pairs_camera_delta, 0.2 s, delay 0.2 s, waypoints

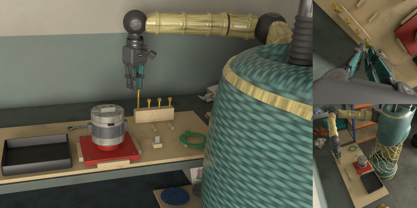R -82 -75 1424, -4 92 39, -69 26 -68, 12. Base. Camera 642, 3 -92 -38

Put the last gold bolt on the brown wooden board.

position x=-1 y=+22 z=+9 rotation rx=-0.4 ry=-0.3 rz=+0.1 grip=-5 | base forward=+0 left=+0 turn_left=+0.0
